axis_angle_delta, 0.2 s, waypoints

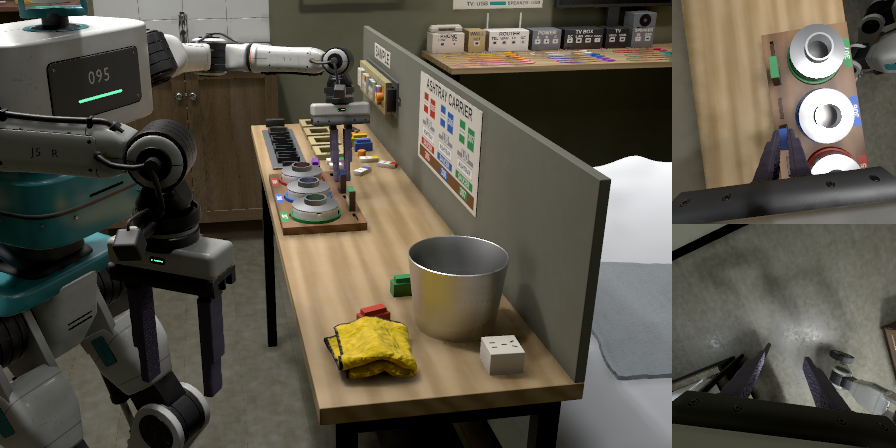R 549 -347 128, 0 0 -100, -100 -9 0, 70. L 293 589 57, 10 -14 -98, -81 -58 0, 13. Base. Camera 1042 -943 606, -42 83 -36, 90 45 0

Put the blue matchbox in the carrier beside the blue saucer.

right position: 0.0 0.0 0.0; rotation: 0.37 -0.22 0.90 0.2
left rotation: 0.37 0.91 -0.19 0.1; gripper: 2.3
base: 0.0 0.0 0.0
